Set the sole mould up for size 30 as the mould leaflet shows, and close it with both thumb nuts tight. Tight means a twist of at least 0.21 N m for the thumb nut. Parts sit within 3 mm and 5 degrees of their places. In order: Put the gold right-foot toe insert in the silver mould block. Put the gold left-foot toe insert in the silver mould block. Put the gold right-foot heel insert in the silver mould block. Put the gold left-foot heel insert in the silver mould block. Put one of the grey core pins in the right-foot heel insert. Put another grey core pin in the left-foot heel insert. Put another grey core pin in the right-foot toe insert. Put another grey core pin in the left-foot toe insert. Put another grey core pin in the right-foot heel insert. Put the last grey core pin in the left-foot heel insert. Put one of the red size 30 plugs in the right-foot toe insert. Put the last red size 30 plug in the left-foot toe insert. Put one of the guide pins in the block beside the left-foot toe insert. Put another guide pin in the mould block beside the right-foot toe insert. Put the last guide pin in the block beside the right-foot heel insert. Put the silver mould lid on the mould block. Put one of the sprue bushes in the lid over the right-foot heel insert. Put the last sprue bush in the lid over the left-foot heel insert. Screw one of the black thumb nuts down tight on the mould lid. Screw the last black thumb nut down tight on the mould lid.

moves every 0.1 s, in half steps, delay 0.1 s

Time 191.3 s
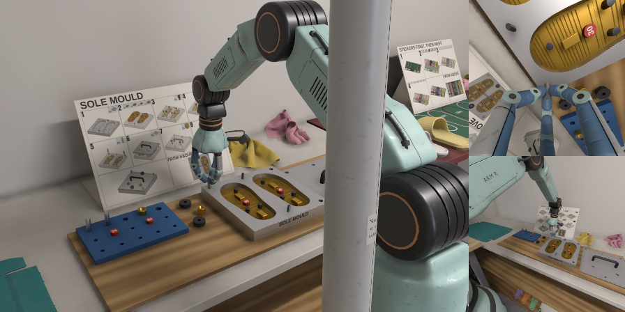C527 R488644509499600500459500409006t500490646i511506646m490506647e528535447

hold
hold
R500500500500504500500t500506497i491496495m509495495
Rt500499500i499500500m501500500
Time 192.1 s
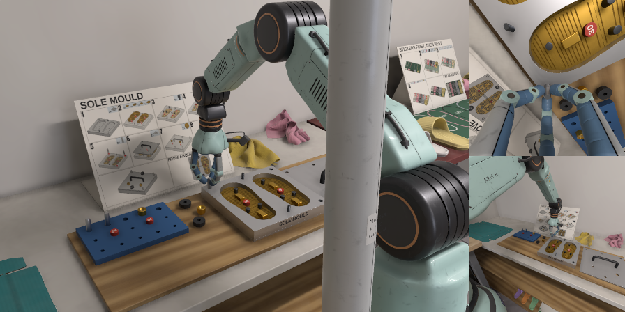C527 R488645509499600500458500409011t500487646i513507647m488507647e528535447

R500484500i502501500
R497476499t500498501i501501501
R484470489
R469470479
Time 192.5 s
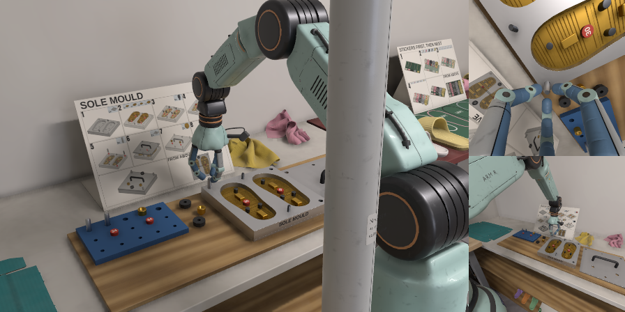C527 R488641509499600500459500409021t500482646i516509646m484509646e528534446

R445474463m499500500
R426482449
R416490442
R415496443
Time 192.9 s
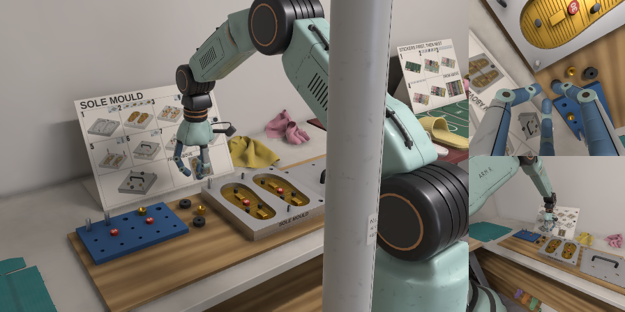C527 R477636501499600501459500409022t500481647i517510647m484509646e524531441

R415500443
R414500441
R416500441
R416500441
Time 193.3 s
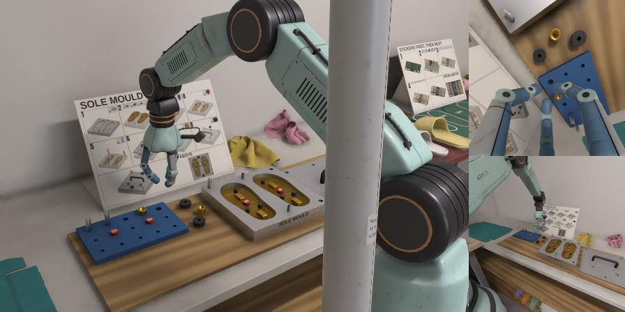C527 R459635489499600501459500409022t500481647i517510647m483509646e515533435

R414504441
R416508442
R420516445
R429526452
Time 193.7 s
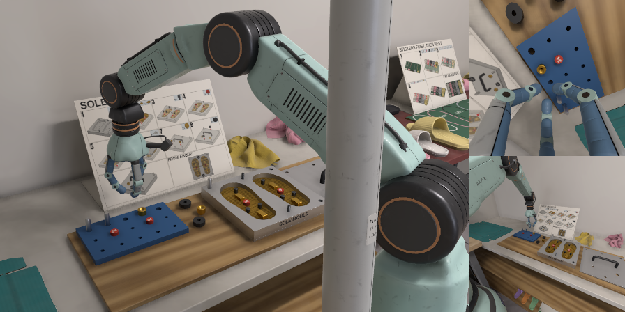C527 R440636476499600500459500409022t500481647i517510647m483509646e505539429

R451532467
R475530482
R491518493
hold
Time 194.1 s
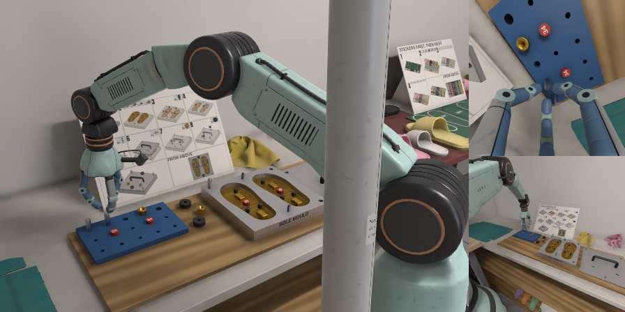C527 R429642468499600500459500409022t500481647i517510647m483509646e498547427

hold
R503514501
R503524501
R502526499
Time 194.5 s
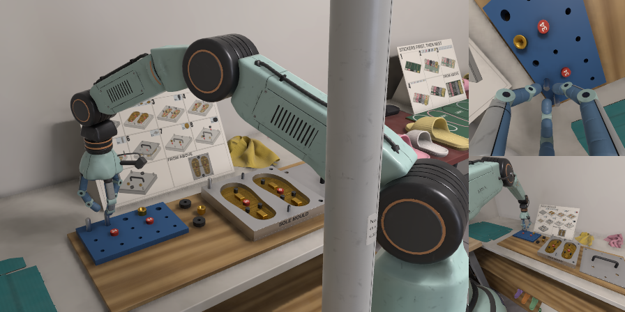C527 R429643468499600500459500409022t500481647i517510647m483509646e498547427

R500520500t500506500i495497500m504498500
R500514500
Rt500506500i495497500
R500502500t500506499i495497499m504498500
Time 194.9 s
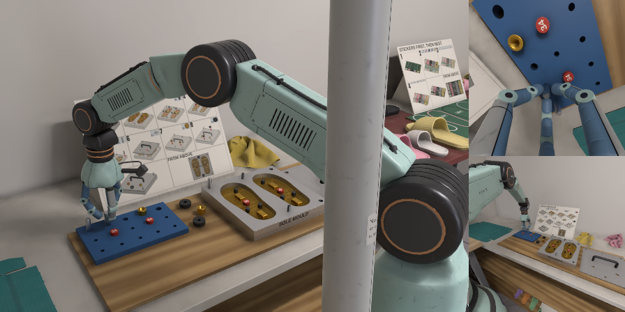C527 R429648468499600500459500409015t500485647i514508647m486508646e497550427

Rt500506500i495497500m504498501
Rt500501500i497498500m504498500
Rt500504497i494496496m506497496
Rt500509495i488493492m512493492
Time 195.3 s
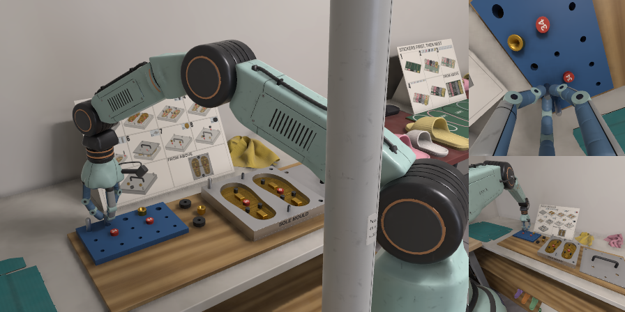C527 R429648468499600500459500409009t500490647i511506648m488507648e497550427

R500496500t500513492i483491488m516491489
R500488500
R500478500i484492490
R500472500t500511494
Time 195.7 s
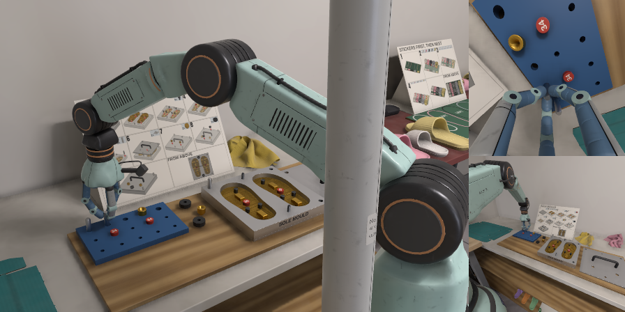C527 R429647468499600500459500409006t500491646i510505646m489506646e498549427

R506460504
R516448511
R538444527
R562448543
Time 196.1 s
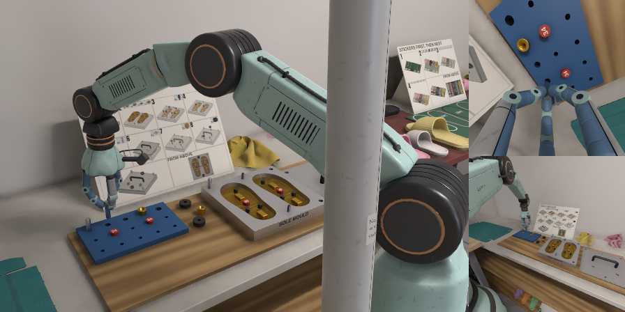C527 R431639469499600500459500409006t500491646i510505646m489506646e500544427

R578466554
R584480558
R585492561
R586496559
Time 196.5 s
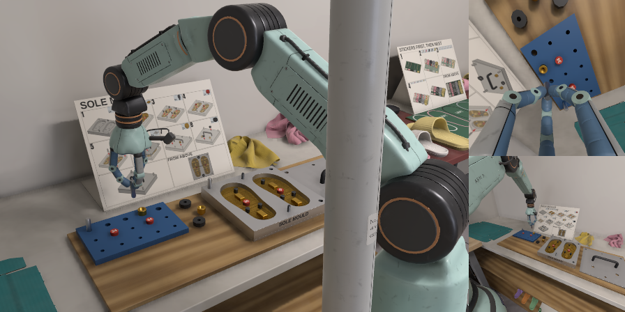C527 R446631480498600500459500409006t500491646i510505646m489506646e510534431

R586500559
R587500560
R587500560
R587500560
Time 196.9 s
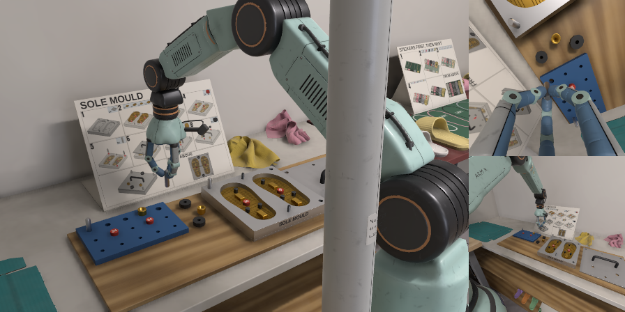C527 R465631493499600500459500409006t500491646i510505646m489506646e519530436

R586500559
R586498559
R587498560
R587500560501500497500
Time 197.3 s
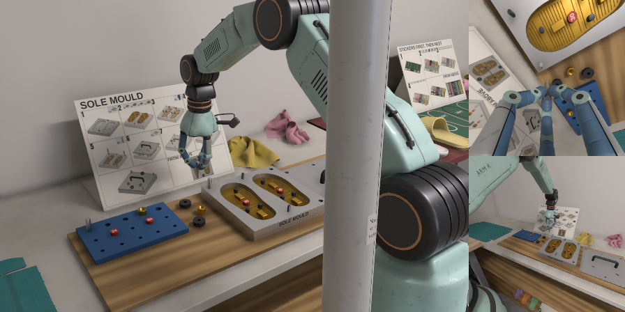C527 R484631506499600500459500409006t500491646i510505646m489506646e528529442

R586502559
R584500559
R584500559
R587500560
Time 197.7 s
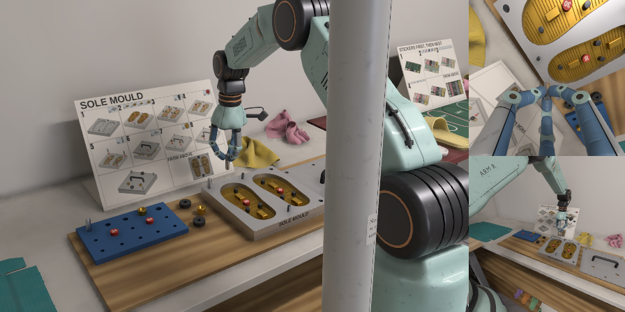C527 R503631519499600500459500409006t500491646i510505646m489506646e536531448

R587504560
R586508559
R581516557
R574524551
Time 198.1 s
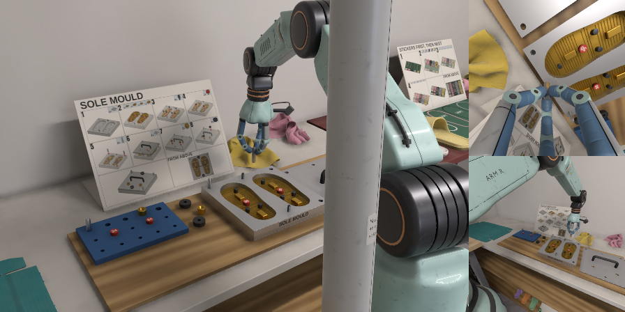C527 R521631532500600500459500409006t500491646i510505646m489506646e545536456

R549530533
R528532519
R509520507
R501506502
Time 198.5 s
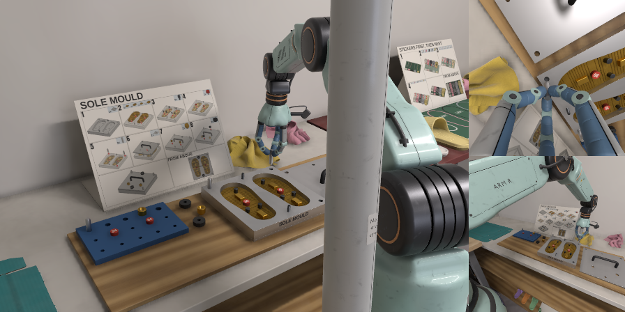C527 R533637540500600500459500409006t500491646i510505646m489506646e550544461

hold
hold
R499506498498500501500
R499514498496500502500
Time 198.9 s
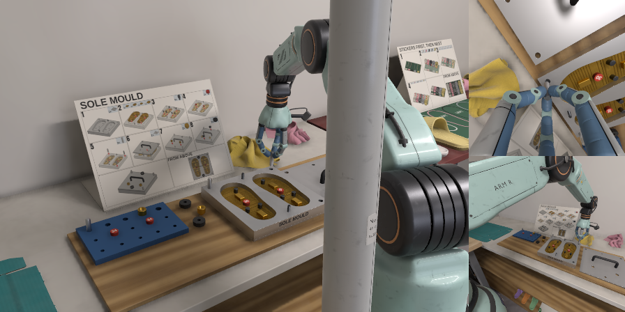C527 R533638540500600501459500409006t500491646i510505646m489506646e550544461

R500514500
R500510500
R500510500t500510495m516491489
R500512500
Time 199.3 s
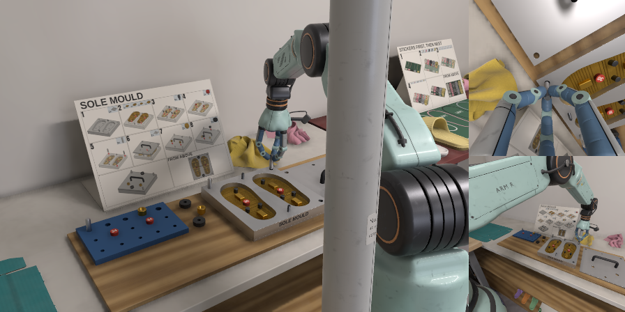C527 R533641540499600499459499409006t500491646i510505646m489506646e550546462

R500512500
R500512500
R499512498
R499510498
